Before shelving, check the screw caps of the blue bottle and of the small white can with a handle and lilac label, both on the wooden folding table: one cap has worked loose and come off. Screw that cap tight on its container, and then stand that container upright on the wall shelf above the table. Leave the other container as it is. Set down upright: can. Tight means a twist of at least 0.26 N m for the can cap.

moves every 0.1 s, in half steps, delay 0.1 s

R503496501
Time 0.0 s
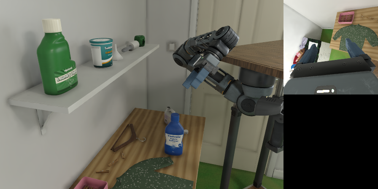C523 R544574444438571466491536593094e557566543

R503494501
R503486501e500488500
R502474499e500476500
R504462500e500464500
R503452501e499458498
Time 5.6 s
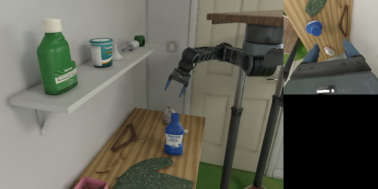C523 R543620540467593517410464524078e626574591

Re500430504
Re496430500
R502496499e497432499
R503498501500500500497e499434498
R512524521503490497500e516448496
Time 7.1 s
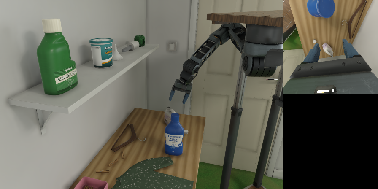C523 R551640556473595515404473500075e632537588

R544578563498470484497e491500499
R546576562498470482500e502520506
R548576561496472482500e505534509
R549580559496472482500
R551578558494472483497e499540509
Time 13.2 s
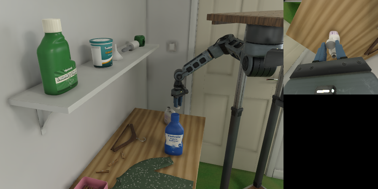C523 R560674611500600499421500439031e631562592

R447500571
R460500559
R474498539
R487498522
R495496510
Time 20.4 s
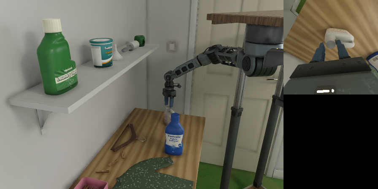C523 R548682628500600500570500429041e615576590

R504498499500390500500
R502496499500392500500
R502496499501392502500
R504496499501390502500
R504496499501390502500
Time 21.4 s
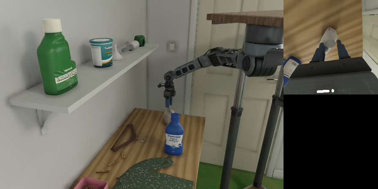C523 R548682628500600500548500588041e617580590

R502496499500392500500
R504496499500392500500
R502496499501392502500
R502496499501404502500
R502498499500420500500
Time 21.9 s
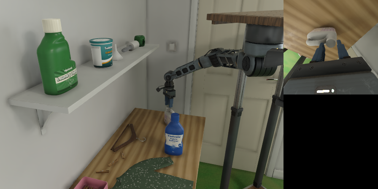C523 R548682628500600500445500583041e617581589

R504502499500438500500
R504506499501454502500
R502504499501476502500
R502500499500492500500
hold
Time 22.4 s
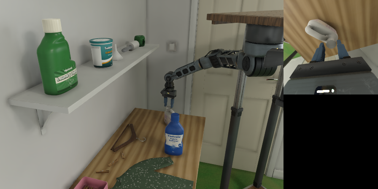C523 R548684628500600500411500546041e618582589

R504496499500500500460
R502496499
hold
hold
hold
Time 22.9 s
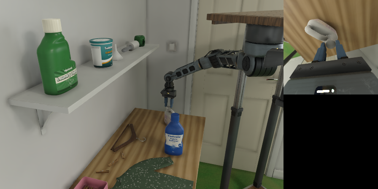C523 R548684628500600500411500545032e617582589

hold
R504498499
R504504499
R504512499500502500500
R502520499500512500500
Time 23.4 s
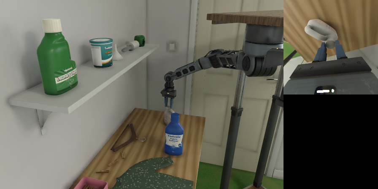C523 R548684628500600500411500545031e617582589

R504524499500524500500
R504526499500544500500
R504526499500564500500
R502526499500582500500e498520494
R502526499502594499500e496520495
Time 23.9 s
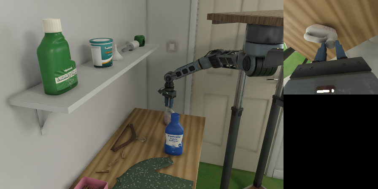C523 R548684628500600500428500570031e617582589

R504526499502602499500
R504526499500604500500
R504526499500604500500
R504526499501602497500
R504526499501602497500
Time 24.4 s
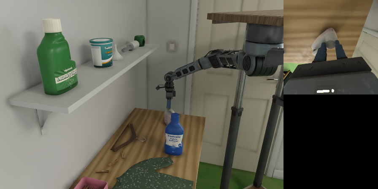C523 R548684628500600499518501598031e617582589

R504526499499602498500
R504526499500604500500
R503526497501604497500
R503526497501602497500
R506526498499600498500
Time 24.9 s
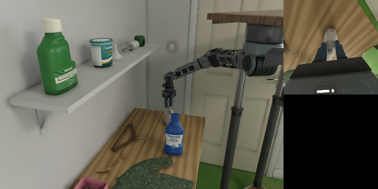C523 R547684628500600500589500546031e616581589

R510526498497592499500
R509526495497576499500
R505526492497548499500
R505526490497524499500
R504526488497516499500
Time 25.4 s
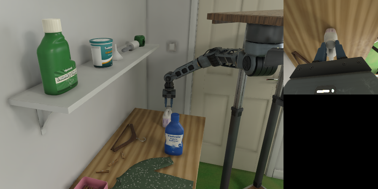C523 R548684629500600501599500485031e615580589

R503526486498520501500
R503526486498522501500
R503526486497522499500
R501526487497522499500
R501526487498522501500e503522497
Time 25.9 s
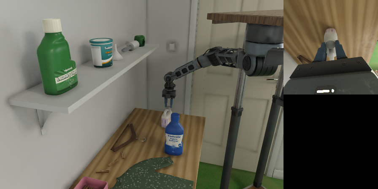C523 R548684628500600501595500468031e615579589

R501526487498522501500
R501526487496518500500
R502526489496510500500
hold
R503526490498502501500
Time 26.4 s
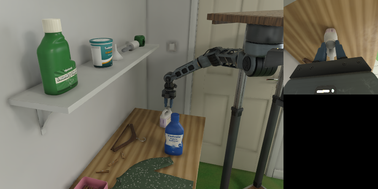C523 R547684627500600501590500456031e615579589

hold
hold
R503512490
R503500490497502499510
R504498492
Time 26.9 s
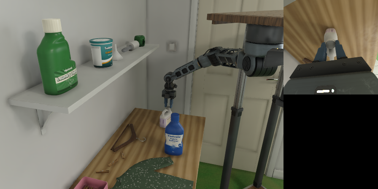C523 R547684626500600501590500456031e615579589

hold
hold
R502496499
hold
hold
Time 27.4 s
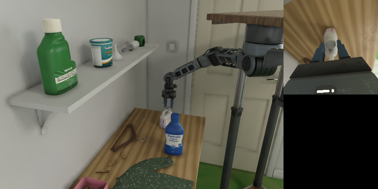C523 R547684626501600500589499455041e615579589

R502488499
R501476497501502502506
R499464492507504506500
R496458484515504512510
R494466477521506516500
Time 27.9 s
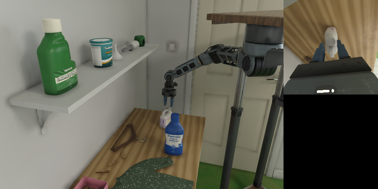C523 R547680625499600502589502454041e617575590

R493478470524508519509
R491490465524510519500e531480503
R491496463525510521500e539508503
R489504466522508520500e539532501
R489504470519508517500e533546498
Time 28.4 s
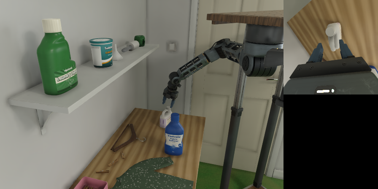C523 R544676617482595525583528451054e626567592

R493502481515506512500e525542497
R498500488509504507503e516524498
R500498496506502504500
hold
hold
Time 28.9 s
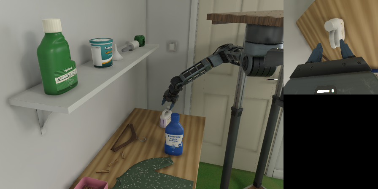C523 R542677613476591535578539451057e632575591

hold
R504498499
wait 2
R502496499
hold
R500500500500500500496
R500506500
R498516501498502501488
R495526504e500546494
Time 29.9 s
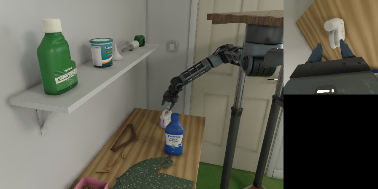C523 R542678613476591535578539451057e632576591

R492534507501502502488e503558490
R491536510501502502500
R493530509501500502495
R496520508500500500500
R500510504
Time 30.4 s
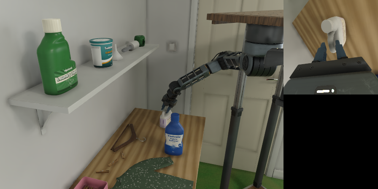C523 R539686615476591535577539450032e630586589

hold
hold
R502496499500500500469
hold
hold
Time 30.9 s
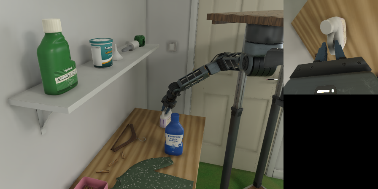C523 R539688615477591535577539450023e629587589

hold
hold
hold
R502486499
R502474499
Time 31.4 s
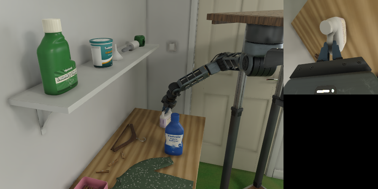C523 R539688616477591535577539450015e629587589

R503452497
R502432493
R499410485501496502500e509428512
R497398474501494502500e504412511
R495396457500492500500e496404508
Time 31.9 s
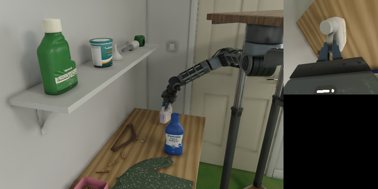C523 R539678614476591535577539450015e631578591

R492402443500490500500
R488410432500488500500
R487416424500486500500
R485420418500486500500
R484422416500486500500
